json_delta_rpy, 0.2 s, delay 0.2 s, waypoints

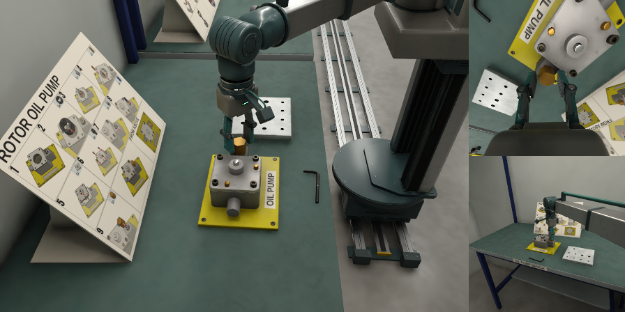R 575 695 951, 0 1 -100, 75 66 0, 38. Base. Camera 504 1326 1477, 10 -74 -67, -99 -10 -3

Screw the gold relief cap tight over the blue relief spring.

{"arm": {"position": {"x": 0.0, "y": 0.0, "z": 9.5}, "rotation": {"roll": 0.1, "pitch": -0.1, "yaw": 0.0}, "grip": 0.42}, "base": {"forward": 0.0, "left": -0.3, "turn_left": 0.0}}
